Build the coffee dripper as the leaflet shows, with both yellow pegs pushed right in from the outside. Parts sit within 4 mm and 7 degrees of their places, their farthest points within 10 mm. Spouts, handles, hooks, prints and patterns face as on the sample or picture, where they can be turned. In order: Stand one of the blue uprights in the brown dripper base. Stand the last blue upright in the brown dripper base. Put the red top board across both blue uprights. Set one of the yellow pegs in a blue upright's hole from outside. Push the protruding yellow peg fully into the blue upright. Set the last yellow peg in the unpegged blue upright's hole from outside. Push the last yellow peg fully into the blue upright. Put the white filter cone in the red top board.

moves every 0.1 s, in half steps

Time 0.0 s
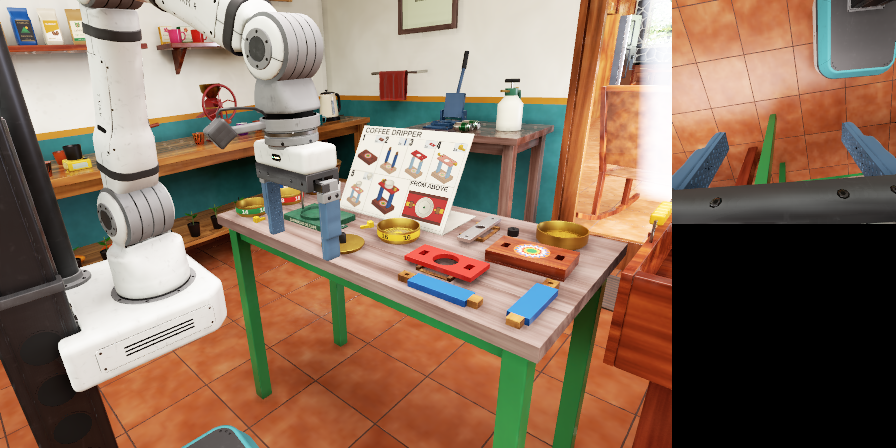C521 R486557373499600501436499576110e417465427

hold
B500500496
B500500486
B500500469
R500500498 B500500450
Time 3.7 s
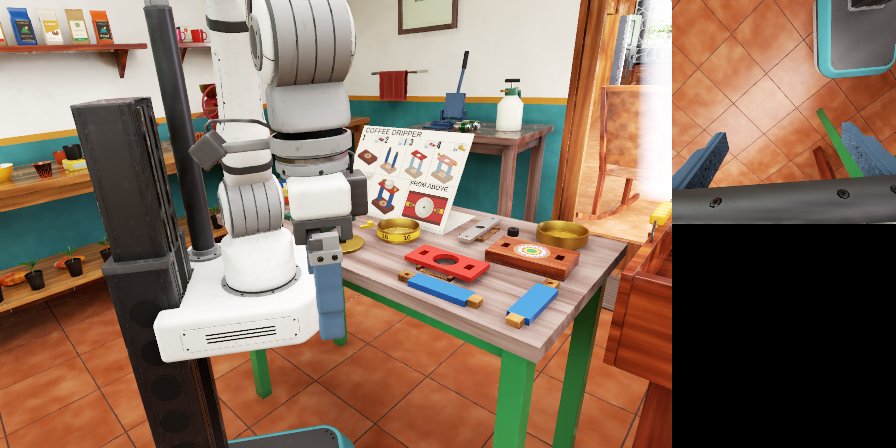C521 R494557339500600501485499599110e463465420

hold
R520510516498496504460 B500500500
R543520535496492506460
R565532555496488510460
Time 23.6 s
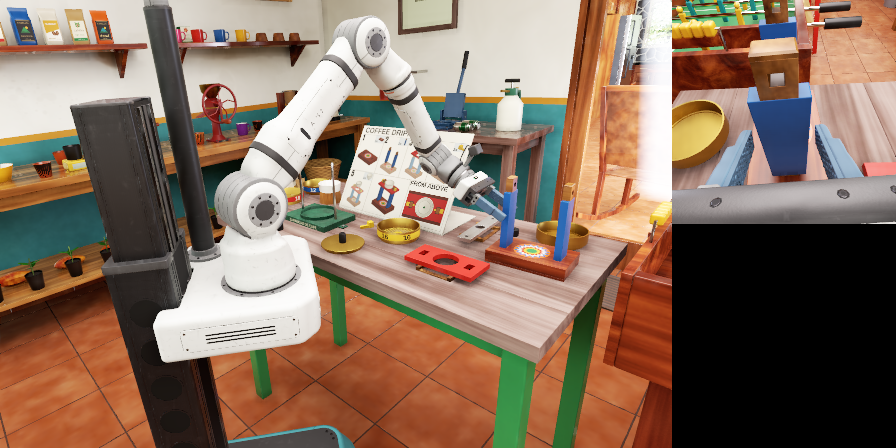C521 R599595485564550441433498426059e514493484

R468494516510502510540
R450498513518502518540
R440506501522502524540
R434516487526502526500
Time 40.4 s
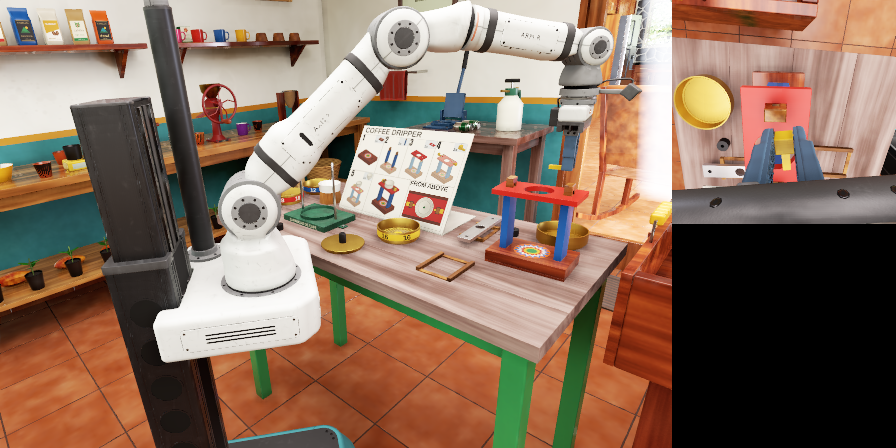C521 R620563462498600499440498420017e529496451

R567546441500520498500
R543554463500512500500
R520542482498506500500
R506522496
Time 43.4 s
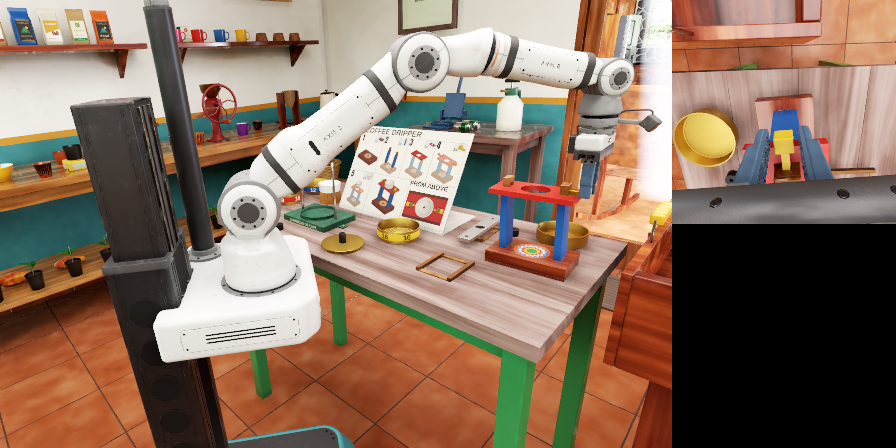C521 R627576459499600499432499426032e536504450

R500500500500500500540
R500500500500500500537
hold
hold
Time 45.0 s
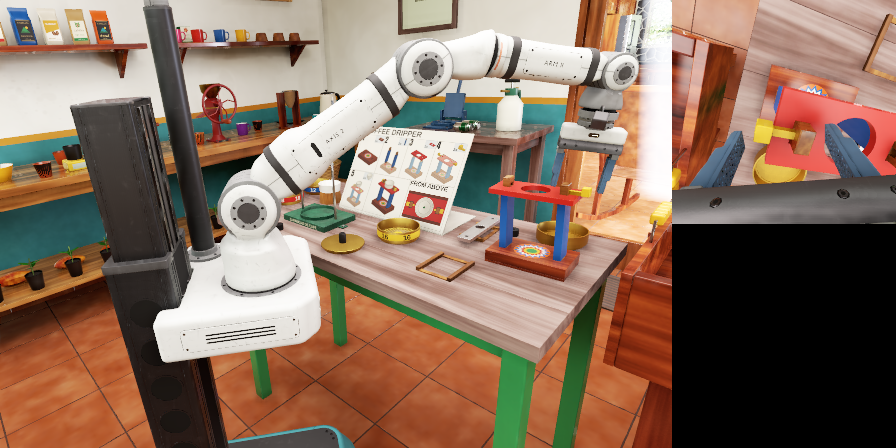C521 R623574463488599505412487546078e538507450

R500502502504560506500
R500502500502530502500
hold
hold
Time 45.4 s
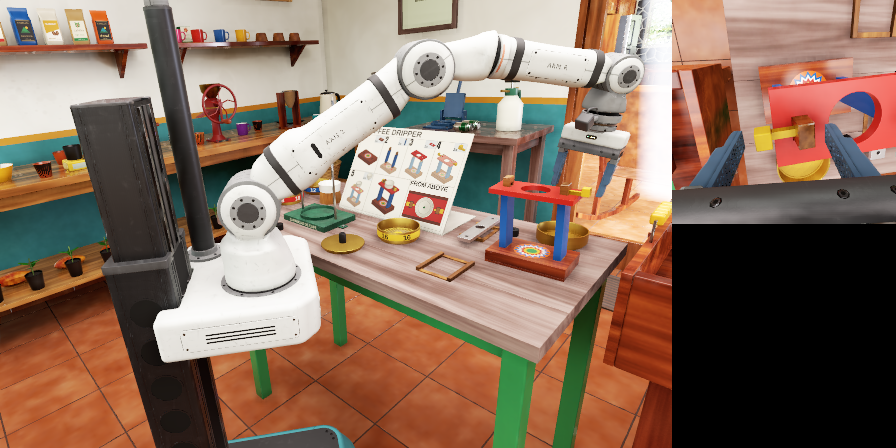C521 R624574463488599510428484567078e538507449

hold
R498498498500498500460
R496498498500498500460
R496500500500498500460
R498500502502500502460
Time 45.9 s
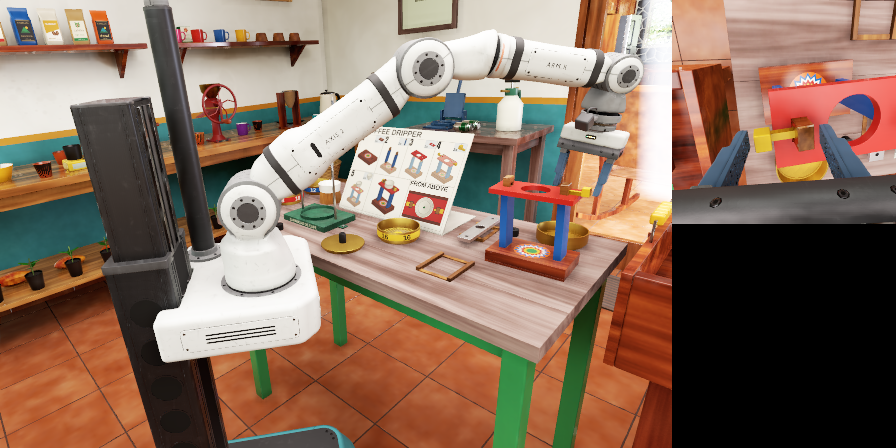C521 R623574463488599510427484567063e538506448

R496502504504500504460
R496504504506500508463
R494506504508500508500
R496508504508500508500
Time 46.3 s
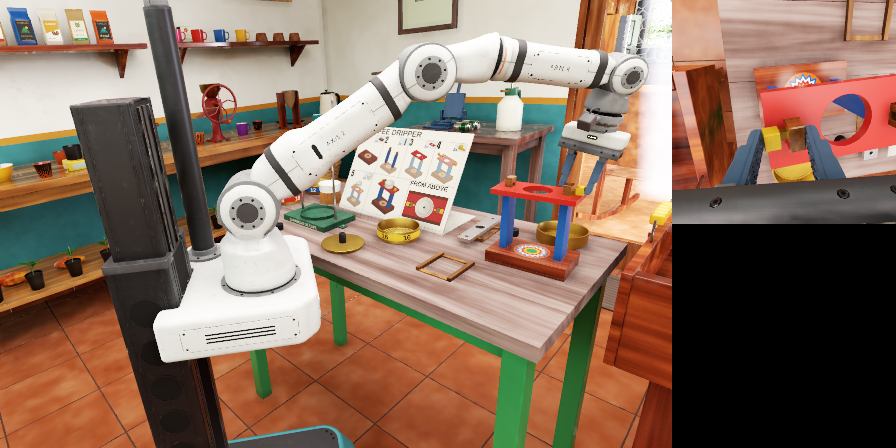C521 R623574463484598513428479566033e539509448

hold
hold
hold
R500500500500500500500
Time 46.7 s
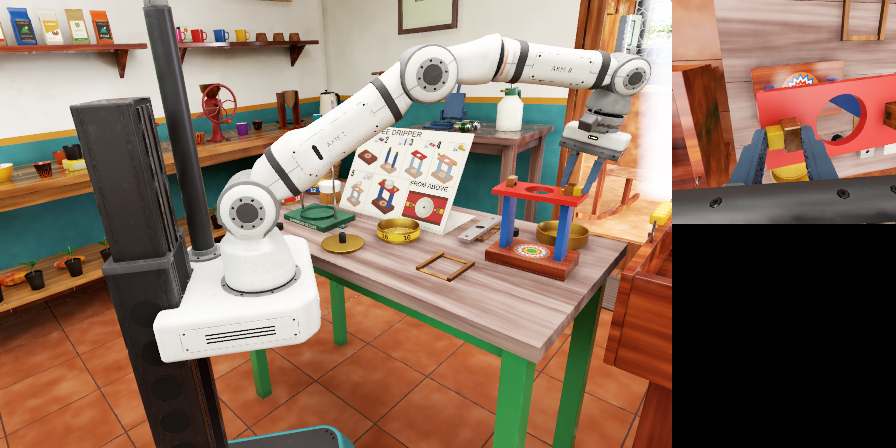C521 R623574463483598514428478566033e540509448

hold
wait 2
R500500500500500500513
hold
hold
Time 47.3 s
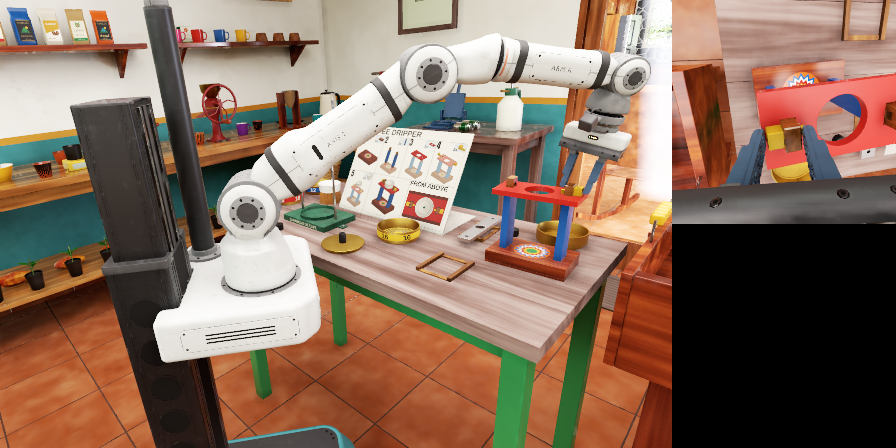C521 R623574463484598514428479566040e540509448

hold
hold
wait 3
R490480506502500504485
R476460512
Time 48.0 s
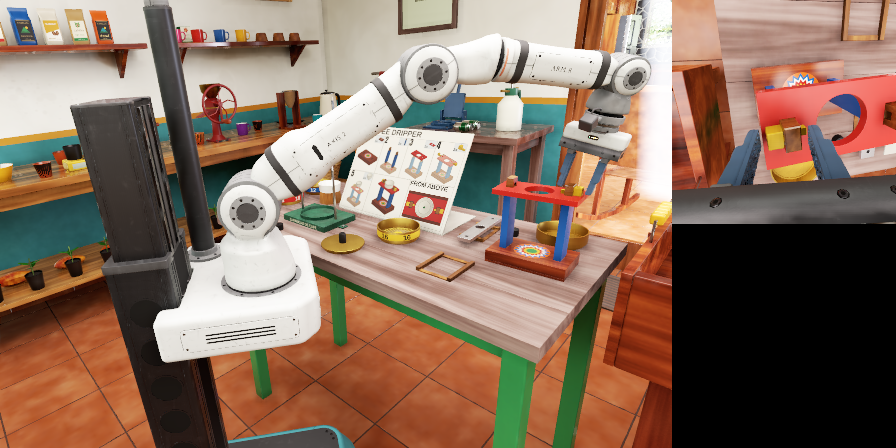C521 R622573463483597514428477566046e540509448

R444456525500500500500
R411470537498500498500
R391484544498500498500
R391496544498500498500
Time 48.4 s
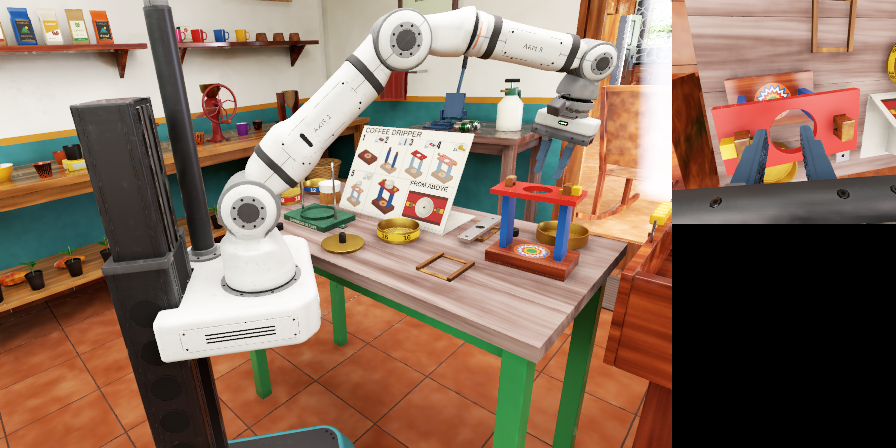C521 R607567470483598514428478566031e526492450

R395504546498500498500
R395506550496500498500
R395508550
R395512550498500498500
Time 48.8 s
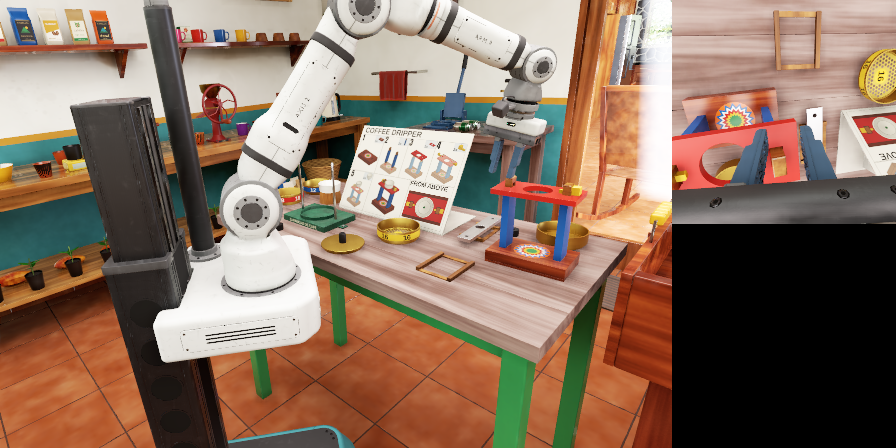C521 R586568480485598512428481567031e509479453

R395514550
R395514552498500498500
R397516552
R397518552498500498500
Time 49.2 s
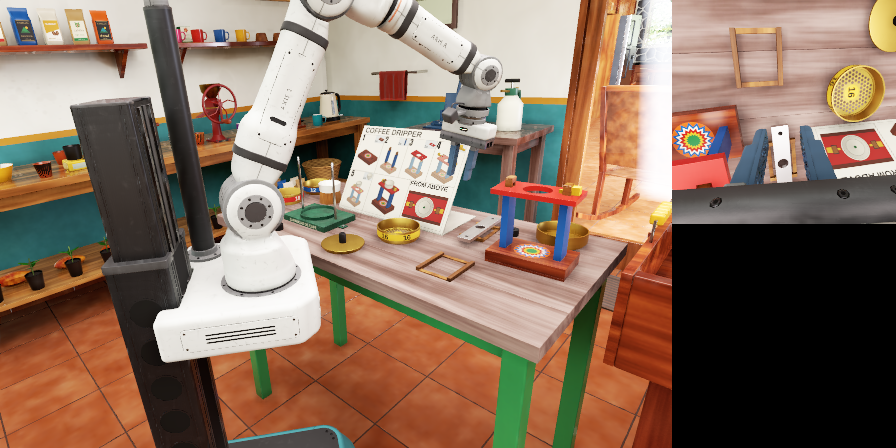C521 R565571490487599510428483567031e494471455

R397518554498502498500
R399518554
R399520554498500498500
R399522554
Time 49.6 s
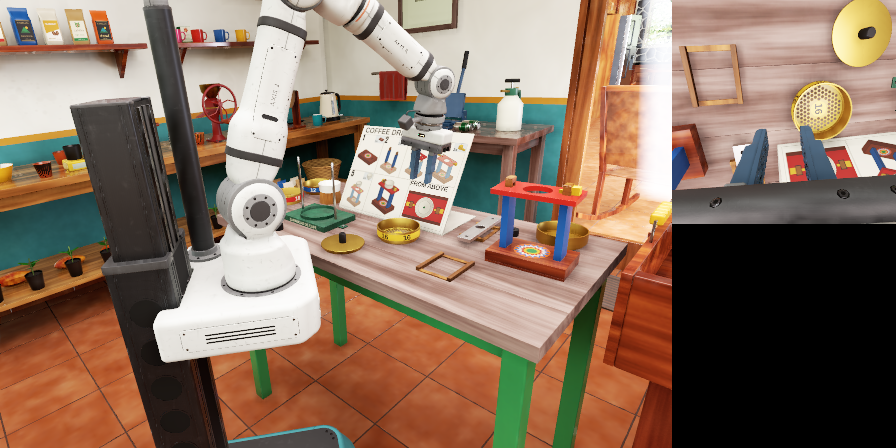C521 R545575501489599509428486568031e482467457

R399522556
R399522556498500500500
R401524556498500498500
R401524556
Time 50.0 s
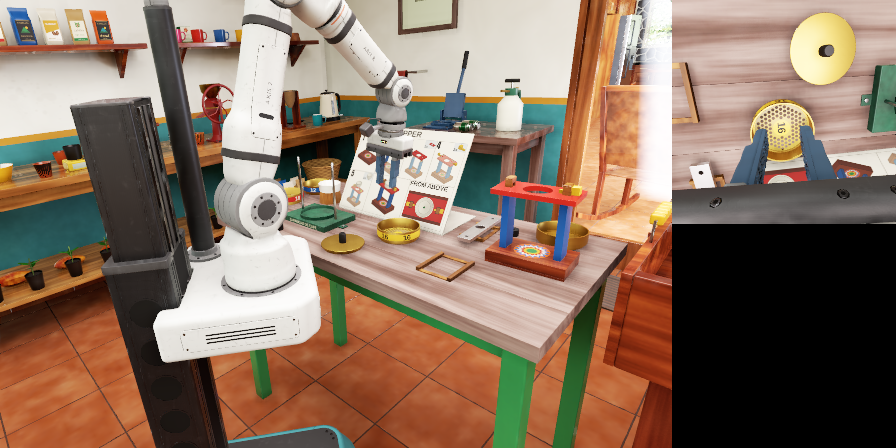C521 R525579512490599507427488568031e474466458

R401524556500502498500
R401524558
R399526558498500500500
R401526558498500500500
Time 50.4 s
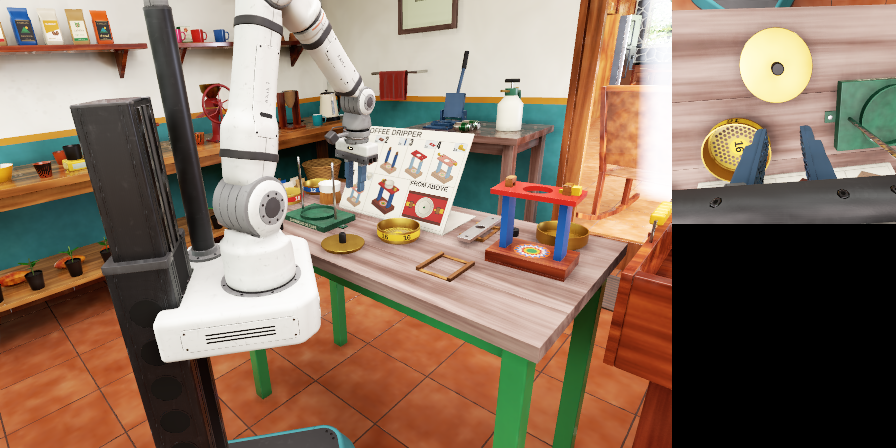C521 R505584524492600506428490569031e469465462

R403526558498500498500
R403526558
R401528560
R401528560498500500500
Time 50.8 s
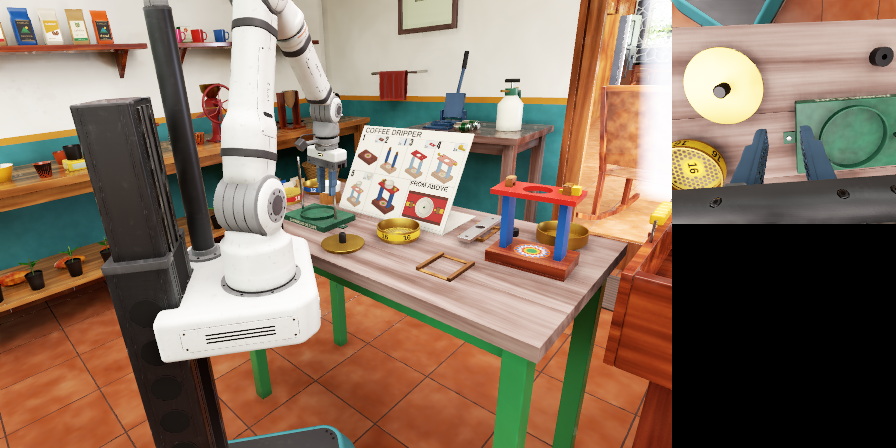C521 R485590535494600504428492569031e465467469

R403528560
R403530560498500498500
R403530562
R401530560498500498500
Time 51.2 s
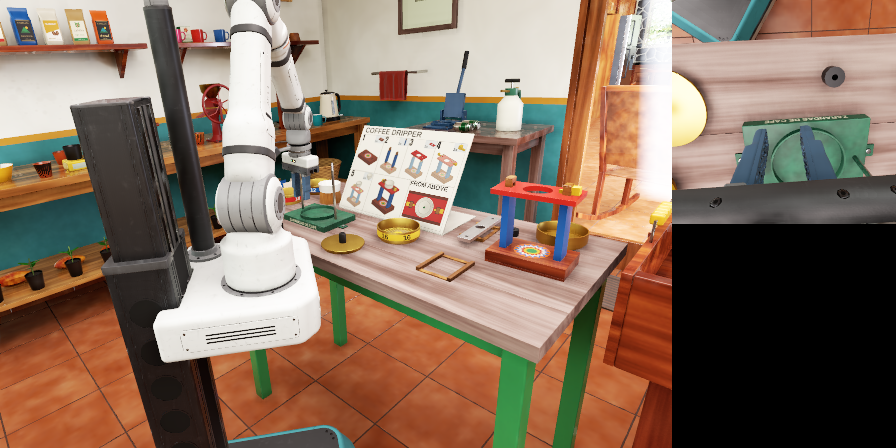C521 R466596547496600503428495569031e460470480

R403530560
R403530560
R405532561498502500500
R405532561498502498500
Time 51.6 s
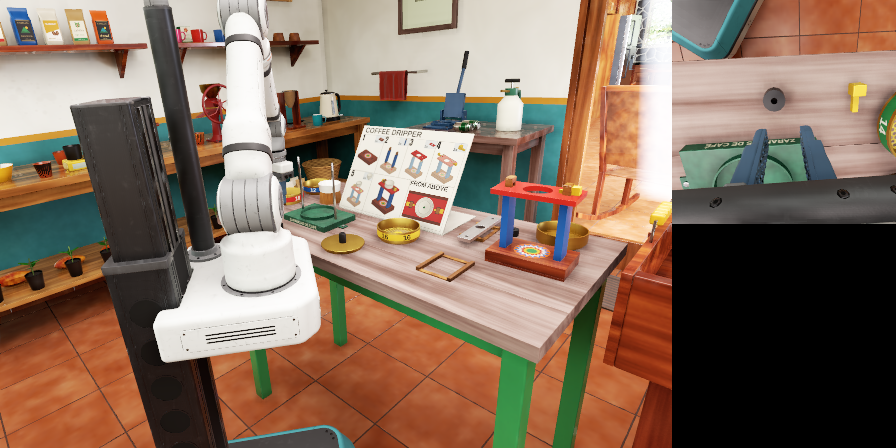C521 R447602559497600501428497569031e452477493

R405534561498500498500
R407532559
R423526547500500500500
R445520533
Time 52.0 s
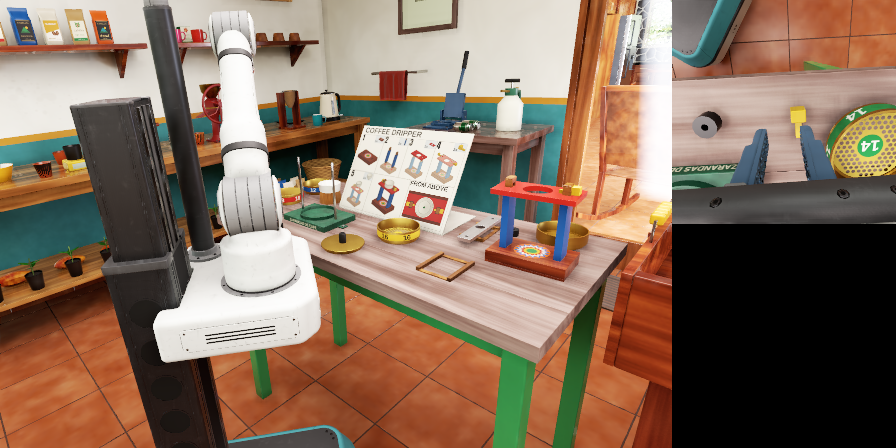C521 R429608570499600500428499569031e443485504

R472510518500500500500
R490504508
hold
hold
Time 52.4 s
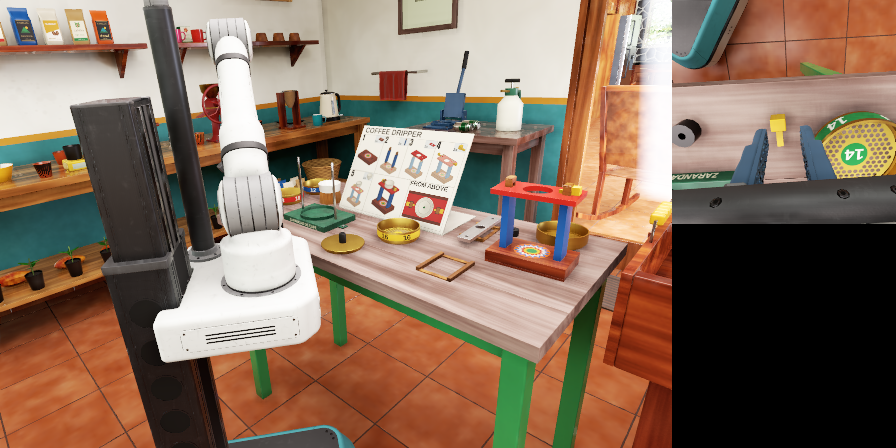C521 R425610572499600500428499569031e441487506

hold
hold
R502520498
R504540496
R506552494
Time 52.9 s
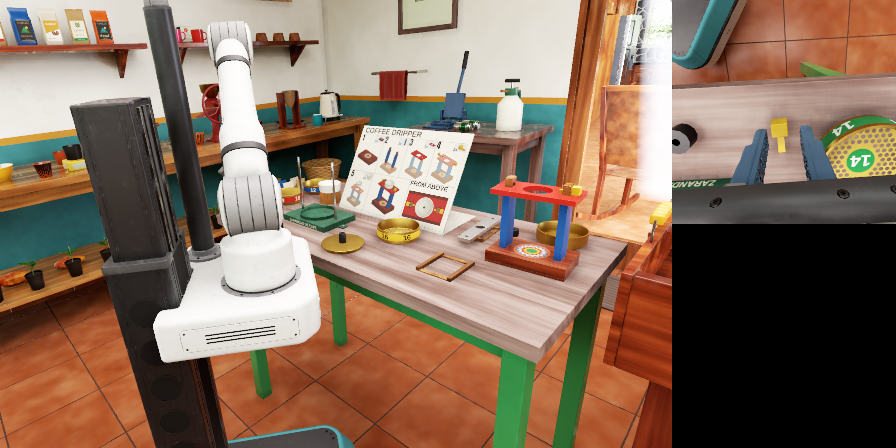C521 R426615572499600500428499569031e440489508

R506546494500502498500
R504534496
R502522498
R500510500
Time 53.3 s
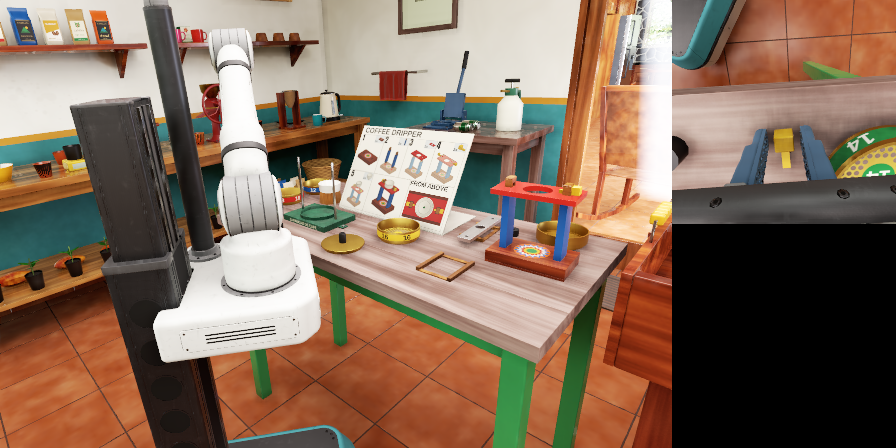C521 R426621571499600500429500570031e440492511

hold
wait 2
R500500500500500500477
hold
hold
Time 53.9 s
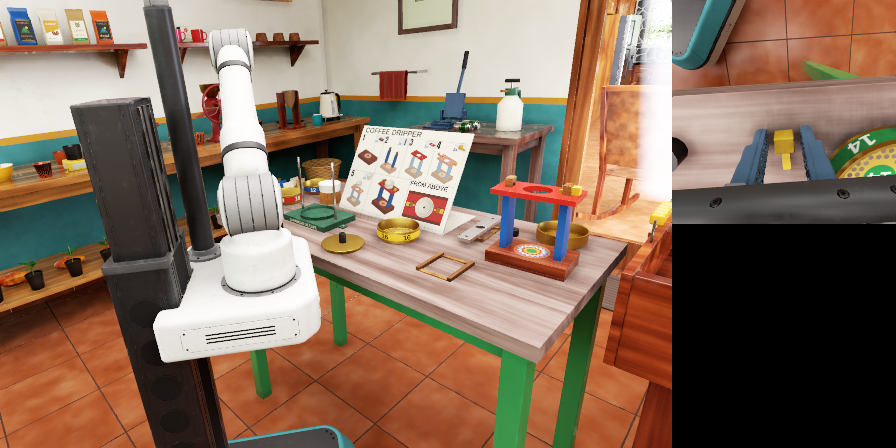C521 R426622571499600500429500570028e440492511

hold
hold
hold
R502494498
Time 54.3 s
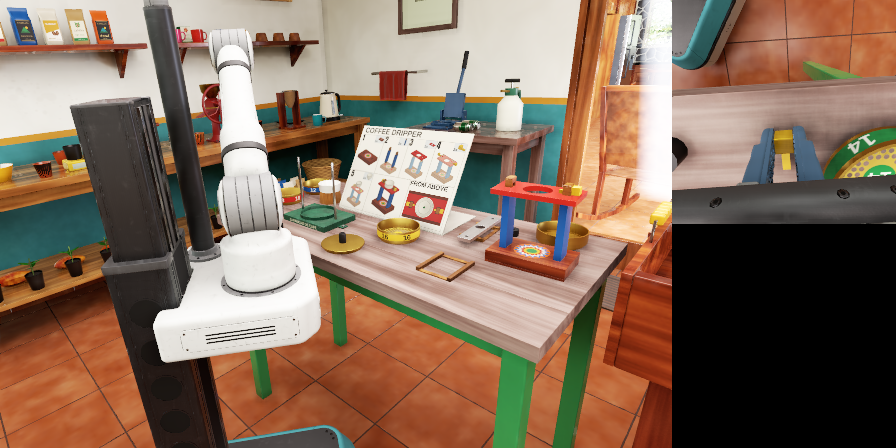C521 R426622571499600500429500570017e440492511

R510474492500502500500
R522452482500506500500
R547438467500512500500
R569436453500518500500
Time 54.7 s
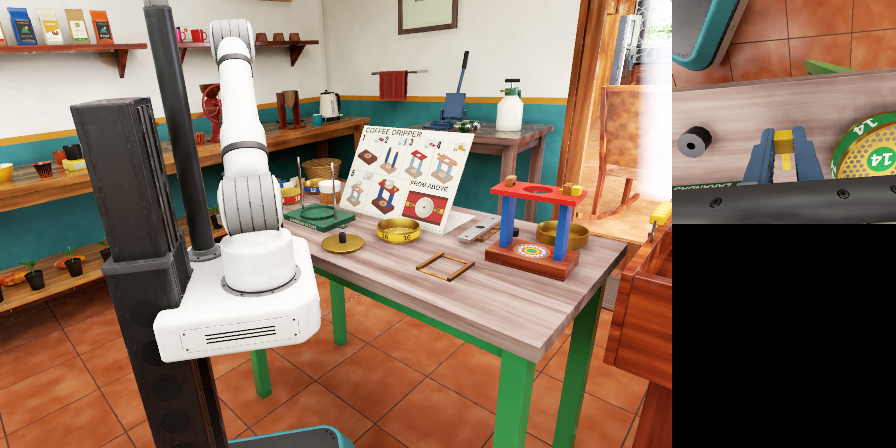C521 R431614568499600500431500573017e443486505

R585438445498522500500
R589444443498524500500
R593450443498524500500
R595454443500524500500
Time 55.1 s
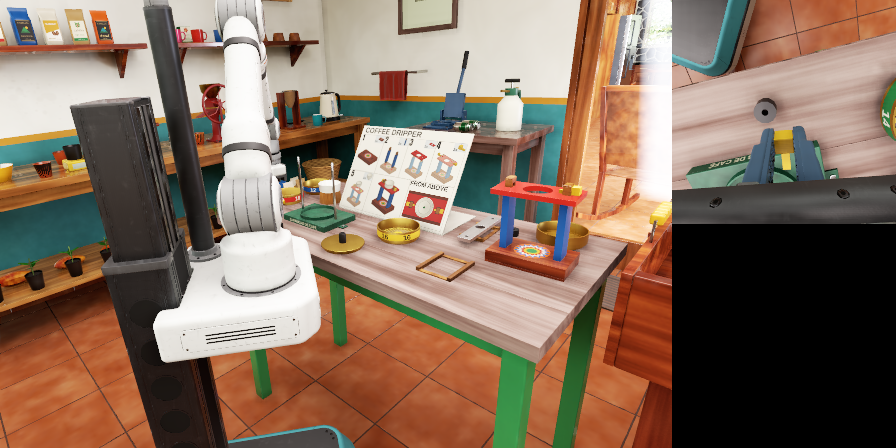C521 R448602557499600500444500583017e452476492

R597456444500526498500
R599460444498526498500
R601462446498526498500
R603464448498526500500
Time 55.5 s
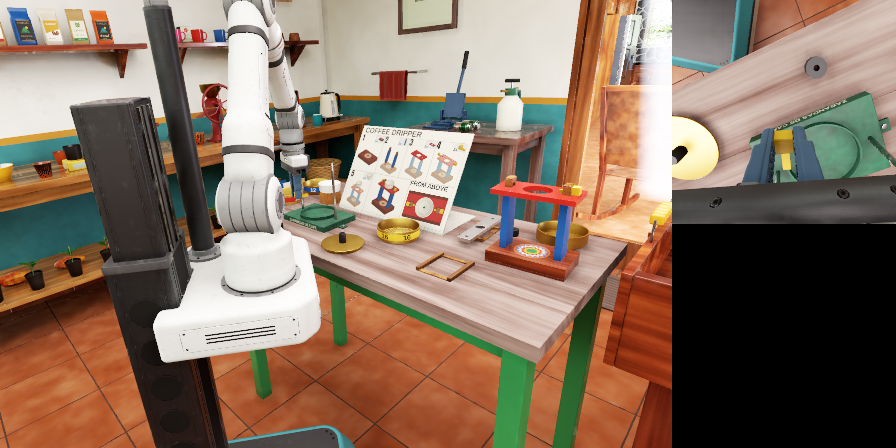C521 R467594545499600500459500591017e460470479

R603466448500526500500
R603468448500528498500
R605470448498528498500
R605470450498528498500
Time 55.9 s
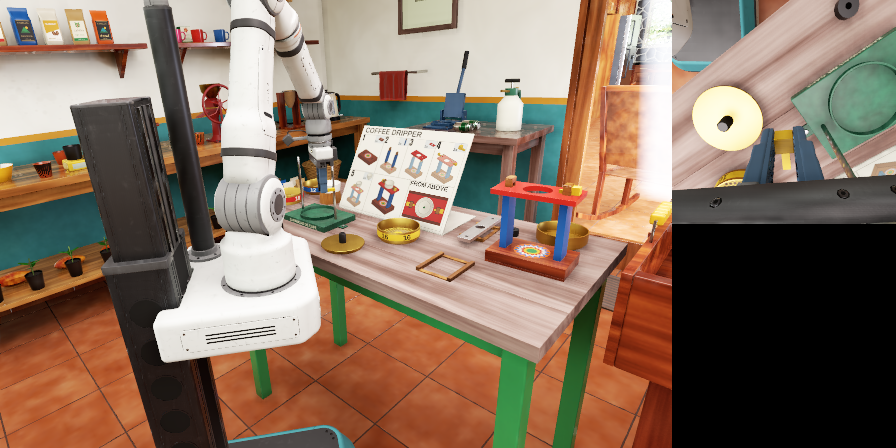C521 R487587535499600500477500597017e465467469

R607472452498528498500
R607474452500528498500
R609476452498528498500
R611478454498530498500
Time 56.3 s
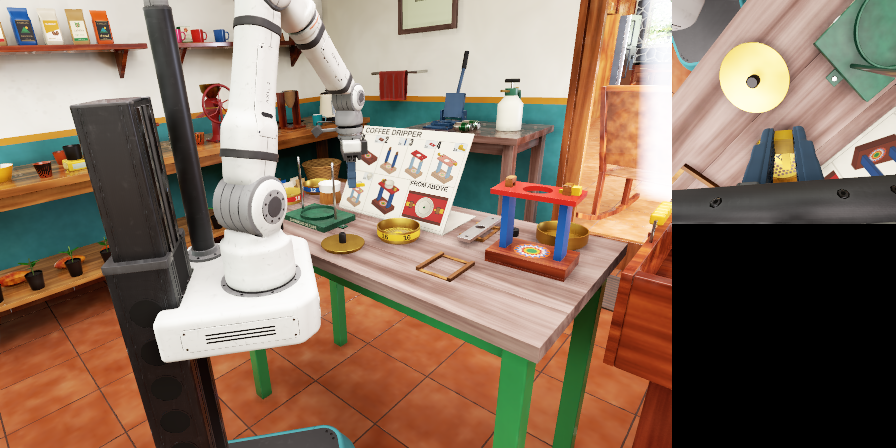C521 R508582525499600500497500600017e469466463

R611480454498530498500
R611482454500530500500
R611482454500528500500
R613482456498530498500
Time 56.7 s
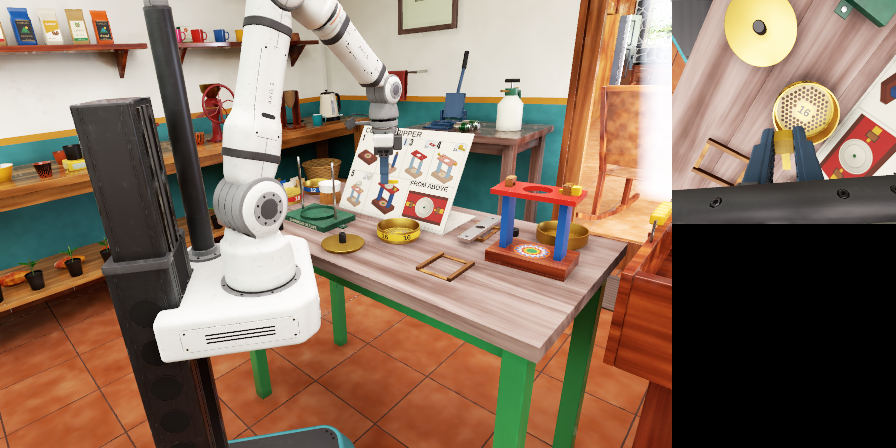C521 R530578515498600500517500599017e476467461

R611484456498530498500
R611486458498530498500
R613488458500530498500
R613490458500532498500
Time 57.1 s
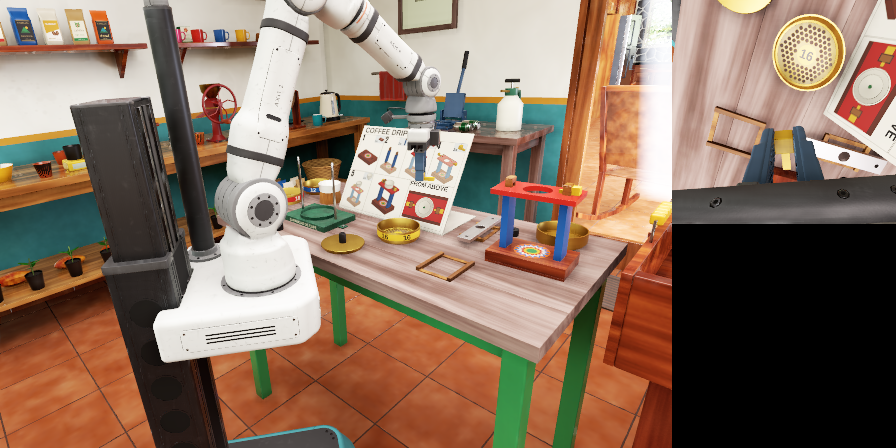C521 R552575507499600500537501593017e486469462

R613490458500532500500
R613492460498532500500
R613494462498532498500
R607496464500530498500
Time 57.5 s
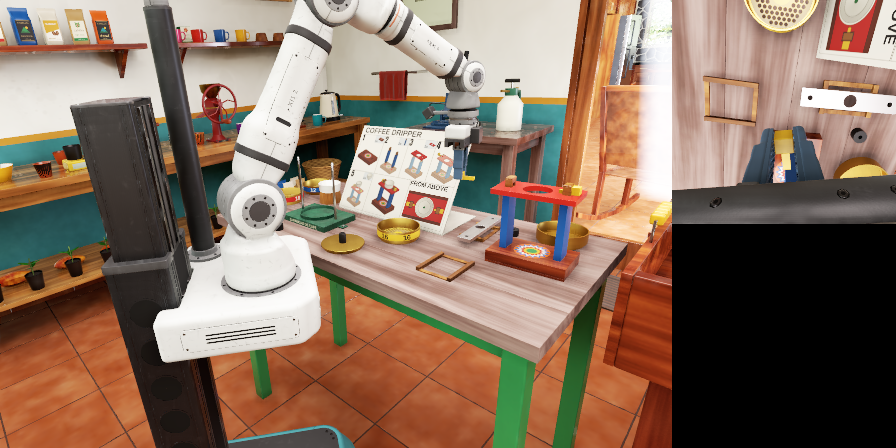C521 R574574498499600499557501582017e499475462

R589496467500524498500
R566498477500518500500
R534500489500510498500
R512500496
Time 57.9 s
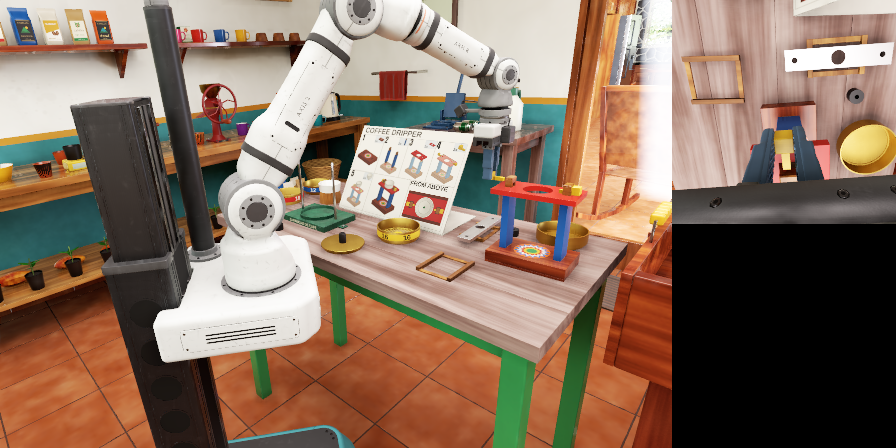C521 R589574493499600500568501574017e508480462

hold
hold
hold
R500508504500500502500
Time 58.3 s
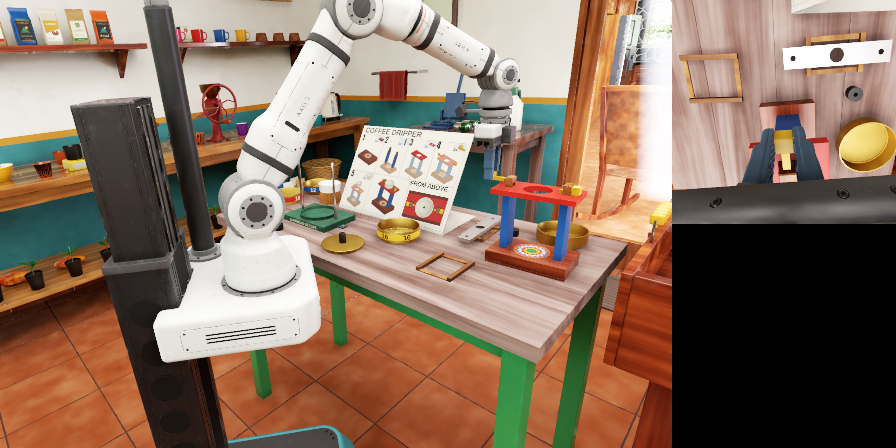C521 R589573493500600500568501574017e508480462

R500516508
R504518508
R504512502
hold
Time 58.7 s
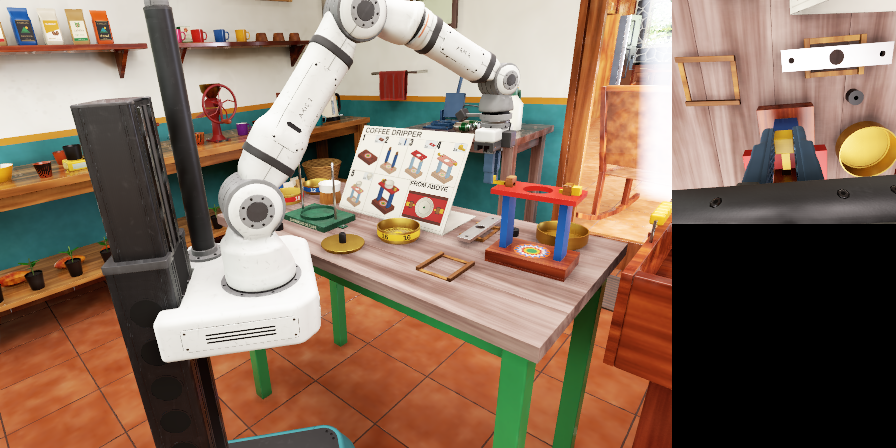C521 R589576494499600500568501574017e510481463

hold
R500502498
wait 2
R502500496
R504500494
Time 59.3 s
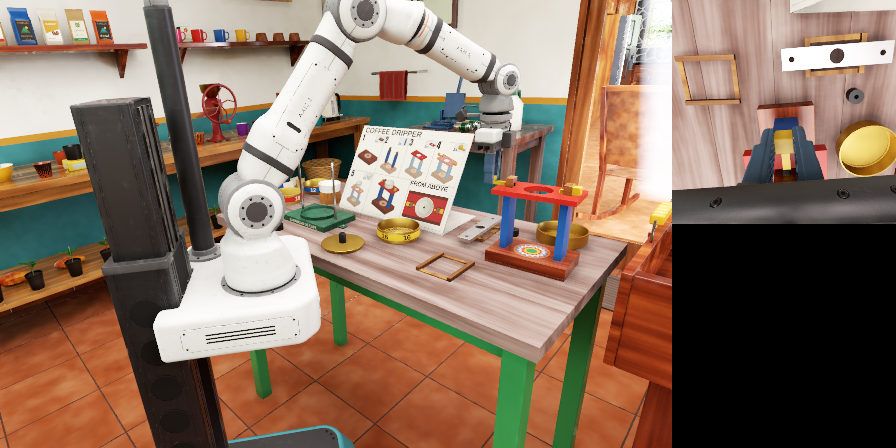C521 R589576494499600500568501574017e510481463

R508500490
R510500490
R512500488
R510500488
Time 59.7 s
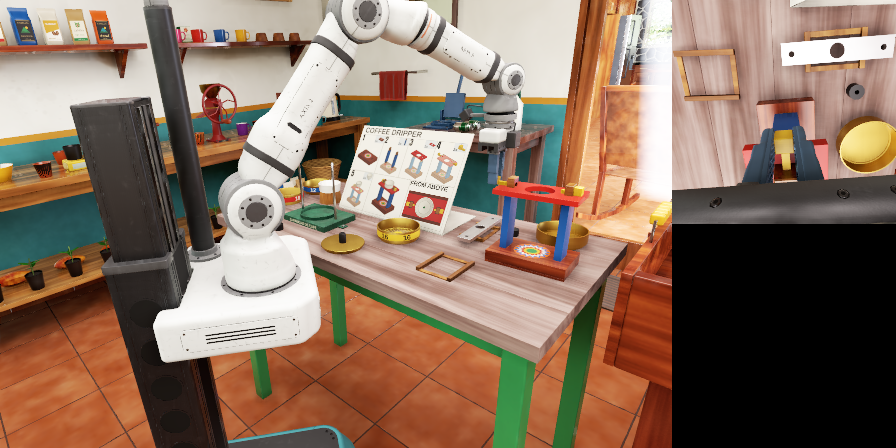C521 R591576492499600500568501574017e511482462

hold
R504500496
hold
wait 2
R500500498500500500540
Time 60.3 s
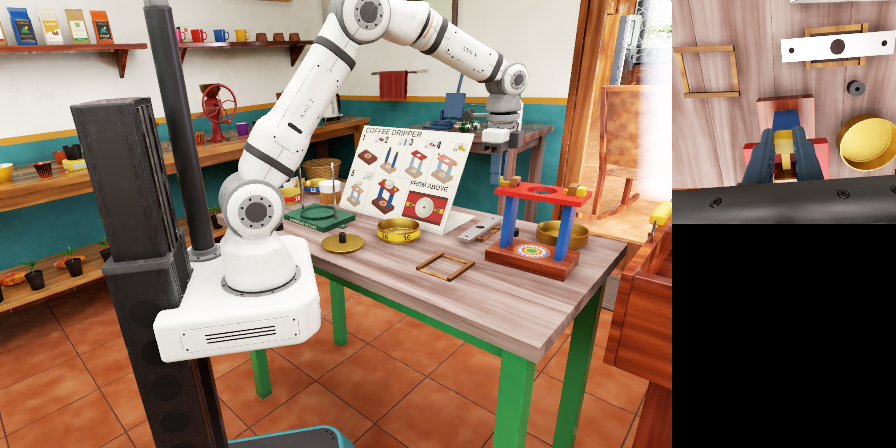C521 R592576491499600500568501574017e512482462

R500500498500500500540
R500500498500500500540
R500500500500500498540
R500500500500500500540
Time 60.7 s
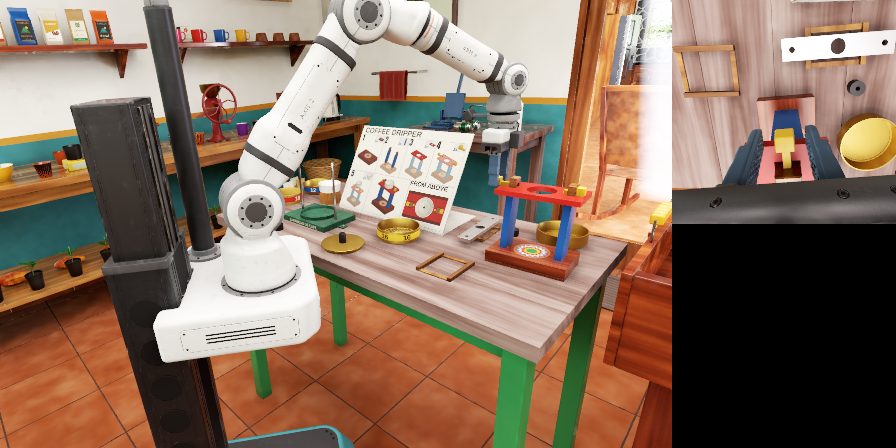C521 R592576491499600500567501574045e511482461

R500500500500500500534
hold
hold
hold
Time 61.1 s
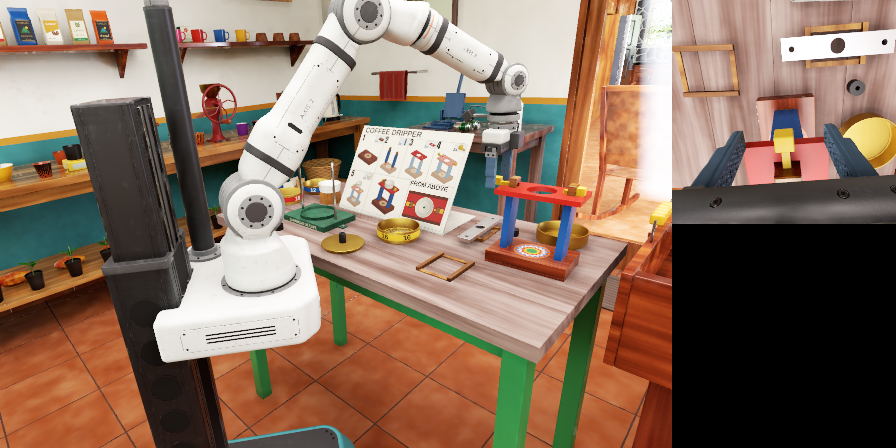C521 R592576491499600500567501574079e512482461

hold
R502496498500488500500
R508492492498466502500
R514488488494438504500
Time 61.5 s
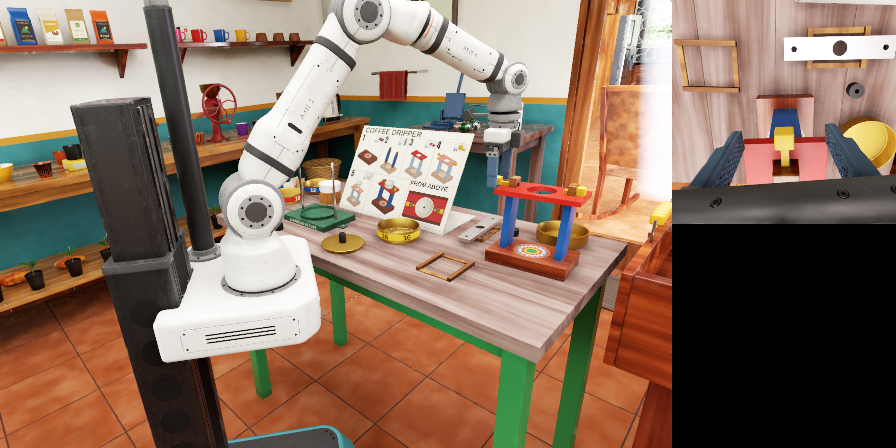C521 R593575490498600499560501580079e512482461

R518488486492414504500
R514488488490398502500
R508492490490392500500
R504496494490392498500
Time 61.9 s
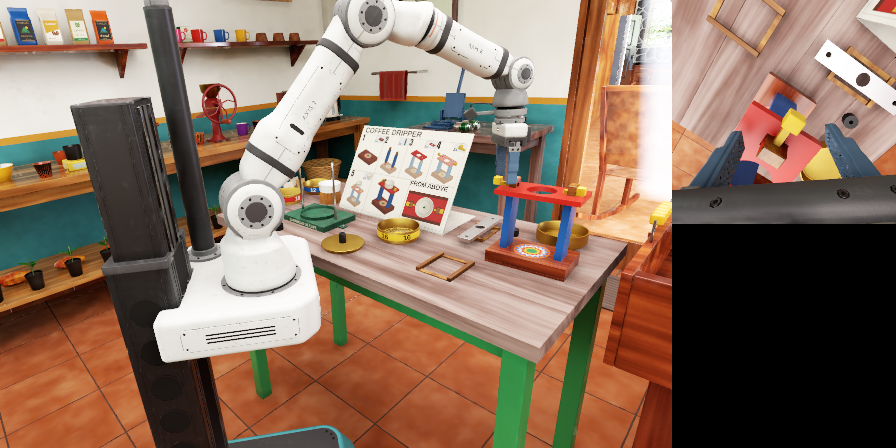C521 R596574488499600493499507600079e513484462

R502500498490392498500
R500500500490400496500
R500502500492414496500
R500502500496440496500
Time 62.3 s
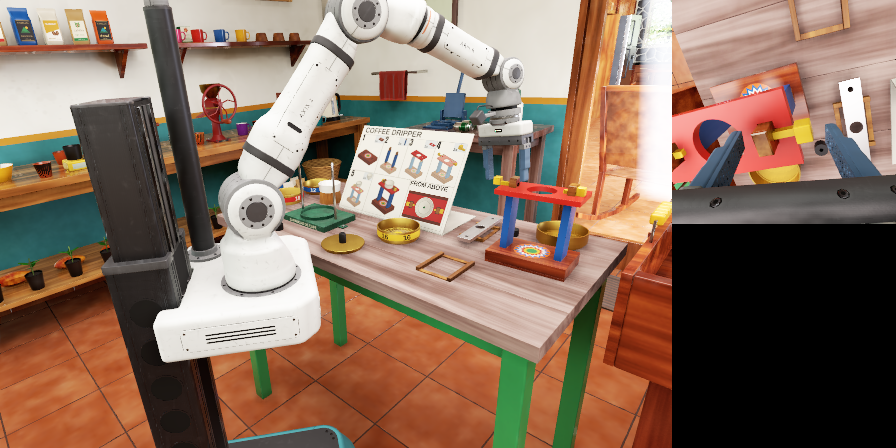C521 R596574488508599489436513576079e510481462

R500502500498470498500
hold
hold
hold
